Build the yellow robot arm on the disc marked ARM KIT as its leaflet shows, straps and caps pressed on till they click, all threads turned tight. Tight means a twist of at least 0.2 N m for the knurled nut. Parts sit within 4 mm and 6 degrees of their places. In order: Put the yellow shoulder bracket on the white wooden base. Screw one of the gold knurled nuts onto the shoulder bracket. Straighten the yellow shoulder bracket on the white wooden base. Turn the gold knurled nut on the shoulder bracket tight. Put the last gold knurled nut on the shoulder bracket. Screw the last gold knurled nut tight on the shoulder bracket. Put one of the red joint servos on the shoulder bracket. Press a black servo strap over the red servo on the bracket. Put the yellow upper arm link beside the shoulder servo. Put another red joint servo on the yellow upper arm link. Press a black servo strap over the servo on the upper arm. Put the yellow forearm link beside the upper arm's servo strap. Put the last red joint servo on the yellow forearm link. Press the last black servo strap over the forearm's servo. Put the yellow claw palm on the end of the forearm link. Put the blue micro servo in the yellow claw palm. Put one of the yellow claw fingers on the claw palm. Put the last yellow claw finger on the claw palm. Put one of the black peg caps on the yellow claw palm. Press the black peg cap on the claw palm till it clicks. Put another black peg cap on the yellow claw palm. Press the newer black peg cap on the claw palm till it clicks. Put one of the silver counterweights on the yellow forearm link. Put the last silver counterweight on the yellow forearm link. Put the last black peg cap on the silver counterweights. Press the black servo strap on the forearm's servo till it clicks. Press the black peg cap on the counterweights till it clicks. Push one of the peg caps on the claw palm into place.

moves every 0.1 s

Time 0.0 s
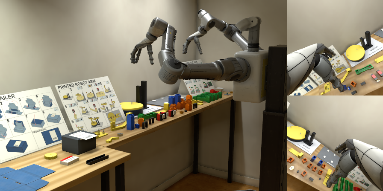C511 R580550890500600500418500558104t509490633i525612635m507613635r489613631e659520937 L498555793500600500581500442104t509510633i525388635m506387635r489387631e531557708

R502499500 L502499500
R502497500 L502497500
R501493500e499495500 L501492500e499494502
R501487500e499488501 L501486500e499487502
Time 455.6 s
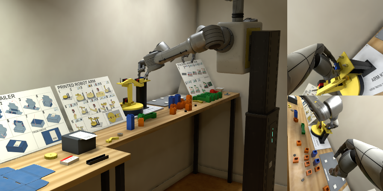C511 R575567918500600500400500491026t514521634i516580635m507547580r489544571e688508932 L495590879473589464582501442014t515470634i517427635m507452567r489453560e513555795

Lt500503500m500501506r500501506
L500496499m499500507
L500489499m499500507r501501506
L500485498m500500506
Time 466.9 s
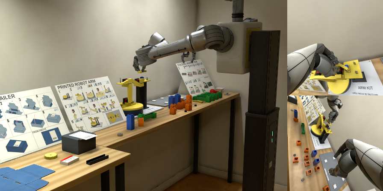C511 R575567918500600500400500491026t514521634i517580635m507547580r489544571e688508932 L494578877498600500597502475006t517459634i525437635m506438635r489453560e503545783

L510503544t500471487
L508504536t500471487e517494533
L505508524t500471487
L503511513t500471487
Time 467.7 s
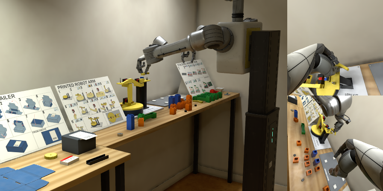C511 R575567918500600500400500491026t514521634i516580635m507547580r489544571e688508932 L498585895498600501597503475006t517459634i525437635m506438635r489453560e512546799

L500503498t499471487
L500501498t499471487
Lt499471487
Lt499471487
Lt499471487
Lt499471487
Lt499471487
Lt499471487
L500499497t499471487
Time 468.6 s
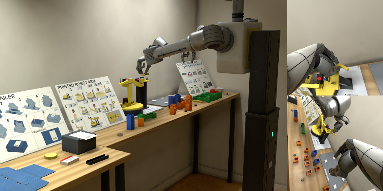C511 R575567918500600500400500491026t514521634i516580635m507547580r489544571e688508932 L498586895497600501597503475006t517459634i525437635m506438635r489453560e512546799

Lt498472487
L500499497t498472487
Lt498472487
Lt498471487i498516493
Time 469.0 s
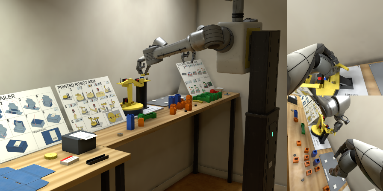C511 R575567918500600500400500491026t514521634i516580635m507547580r489544571e688508932 L498586895497600501597503475006t517459634i525437635m506438635r489453560e511546799

Lt498471487
L501499499500502500500t498471487
L502499499499505501500t498471487
L502500499499506502500t498471487
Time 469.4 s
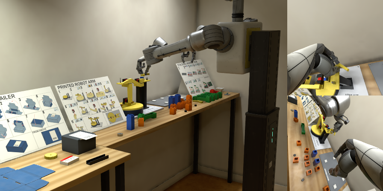C511 R575567918500600500400500491026t514521634i516580635m507547580r489544571e688508932 L498586895497600501596503472006t517460634i526438635m506438635r489453560e511546798

L501502499t498471487
L501504498t498471487
L501504498t498471487
L501504499t498471487
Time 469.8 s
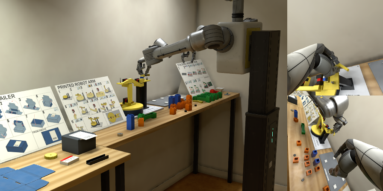C511 R575567918500600500400500491026t514521634i516580635m507547580r489544571e688508932 L498587895496600501595504469006t517460634i526438635m506438635r489453560e511547798

L501504499t498471487
L500504498t498471487
L500504498t498471487
L500504498t498471487
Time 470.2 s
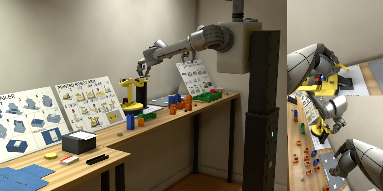C511 R576567918500600500400500491026t514521634i517580635m507547580r489544571e688508932 L498590895496600501595504469006t517460634i526438635m506438635r489453560e511548798

L500504498t498471487
L499504499t498471487
L499504499t498471487
L500502499t498471487
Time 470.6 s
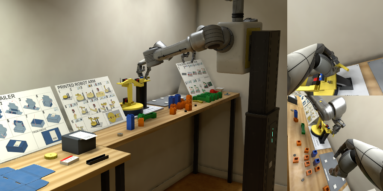C511 R575567918500600500400500491026t514521634i516580635m507547580r489544571e688508932 L498592895496600500595504469006t517460634i526438635m506438635r489453560e512549798

Lt498471487
Lt497471487
Lt497471487
Lt497471487
Rt500499500i500501500m500500501 Lt497471487
Rt499493502i501509502m499501511 Lt497471487
Rt497482501i501520501m498515537 Lt497471487
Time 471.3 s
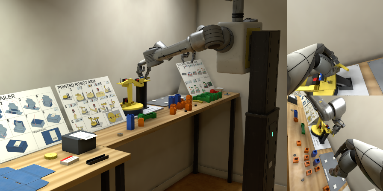C511 R575567918500600500400500491030t513519635i517584636m506546583r489544571e688508932 L498592895496600500595504469006t517460634i526438635m506438635r489453560e512550798

Rt496475499i505522500m498539549 Lt497471487
Rt497477498i505520498m499561538 Lt497471487
Ri507512498m502543516 Lt497471487
Rm502526502 Lt497471487
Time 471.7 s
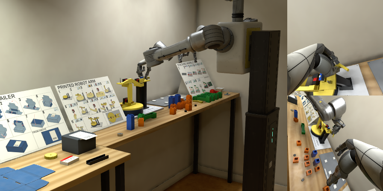C511 R575567918500600500400500491099t509491633i523611635m505602636r489544571e688508932 L498592895496600501595504469006t517460634i526438635m506438635r489453560e512550798

Rm502510500 Lt497471487
Ri501503499 Lt497471487
Rm500502500 Lt498485495i498508497m500508497
Lt500501500i500501500m500501500
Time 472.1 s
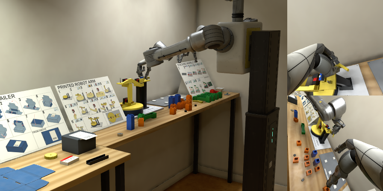C511 R575567918500600500400500491104t509490633i525609636m507612636r489544571e688508932 L498592895496600501595504469006t517460634i526438635m506438635r489453560e512549798

Li500499500m500499500
hold
Lt500499500i500499500m500499500
Lt500500499i500499500m500499500
Lt499504500i500495500m500495500
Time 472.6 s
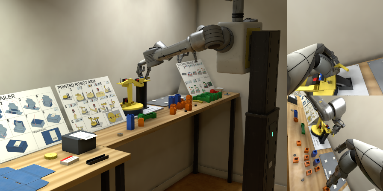C511 R576567918500600500400500491104t509490633i525610636m507613635r489544571e688508932 L498592895496600501595504469011t516462634i526435635m506436635r489453560e512550798

Lt499506500i500495500r500502505
Lm501497500r500503507
Lt500502500i499500500r500503507
R501501499500499500500t501506501i500499500m500497500 L500494498r500501505
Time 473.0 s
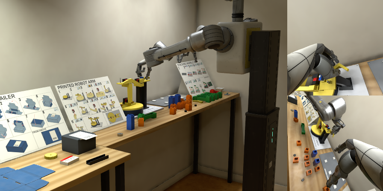C511 R575567918500600500400500491104t509490633i525610636m507613635r489544571e688508932 L498592895496600501595504469020t516468634i526431635m507431635r489456567e512550798

R503505501t501509501i500496500m500493500 L500487498r500500504e498491502
R505511503501498499500t502511500i500494499m500490500 L500479492500502500500e493488496
R507516504501497499500t502510500i500496498m500490500 L499473482500505500500e486488484
R509522505500496499500t502510500i500497498m500490500 L497473466500510499500
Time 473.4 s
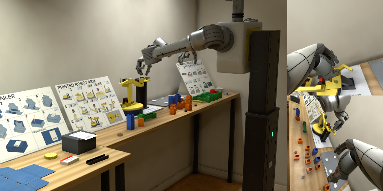C511 R577572920501600500401501488082t511503634i525601636m507602635r489544571e689509931 L498584892495600501594505466020t516468634i525432635m507431635r489456571e508545794

R511527507500496498500t502510500i500496499m500490500 L494479450500516499500
R512531509501495498500t502511500i501493500m500489500 L492485439500519499500
R514536510501494498500t502511500i501490500m500489500 L492489435499520498500e476494426
R515538512501494498500t502510500i500489500m500489500 L493491435499521498500
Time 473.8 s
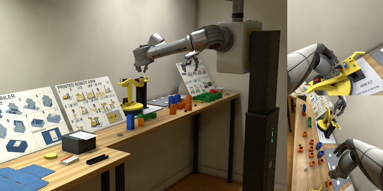C511 R583586924503600500402503480058t513516634i526593635m507588635r489544571e691512931 L494577868496600502582504443020t516468634i525432635m507431635r489456571e496544766

R516539513501494498500t501509500i500489500m500490500 L493491436499521498500
R516539513501493498500t501508500i500490500m500490500 L493491436498521498500
R516539513501493498500t501508500i500490500m500490500 L493491435498521499500
R515539513501494498500t501508500i500490500m500489500 L493491435499521499500e508474421
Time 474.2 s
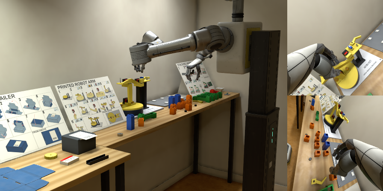C511 R589604931506600501405506471034t515527634i526579635m507575636r489544571e691518932 L491573842497600502560503420020t516468634i525432635m507431635r489456571e494538733

R515539512501494498500t501507500i500489500m500494500 L493491435499521498500e514466424
R515537511501494498500t500502500i500495500m500496500 L493491437499520498500
R514534511501494498500t500502500i500495500 L493491440499519498500
R513531510501495498500t500503499i499498499m500497499 L494491447499517499500
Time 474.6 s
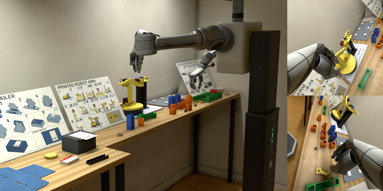C511 R596620936509600503408509462020t516532634i526570635m506567636r489544571e689525932 L488570815499600501534501406020t516468634i525432635m507431635r489456571e502523702

R510527508501496499500t500499500i500499500m500500499 L495493455500514499500
R509523507501497499500t500501500i500499500m500500499 L495495464500512499500
R506519505501498499500t500507498i500496499m500497499r500500499 L496496473499509499500
R504516503t501515496i499492498m500493498r500500497 L498497481499506499500
